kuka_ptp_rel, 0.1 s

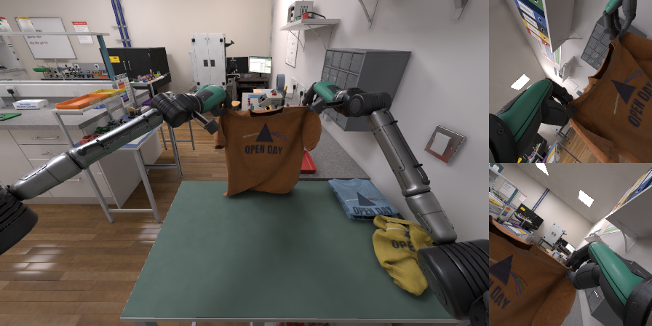R joints 57 23 -18 79 34 -45 2, 732 -205 1268, 68 17 -71, 69 17 70, 0, tips 15 45 122, 23 57 126, 5 55 125, -12 50 122, -28 52 109. L joints 80 32 -68 74 47 -21 13, 729 62 1257, 72 -22 -66, -49 52 -70, 0, tips 17 -46 121, 20 -60 126, 5 -57 125, -12 -53 121, -28 -55 109. Torso joints 367. Base. Head 0 30. Camera 103 0 1448, 85 0 -52, 0 -100 0

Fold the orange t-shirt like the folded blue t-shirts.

R: PTP_REL {A1 -2.09, A2 0.70, A3 0.47, A4 2.89, A5 -0.64, A6 -0.54, A7 1.10}
L: PTP_REL {A1 -1.08, A2 1.46, A3 0.87, A4 2.77, A5 -0.59, A6 -1.00, A7 1.40}
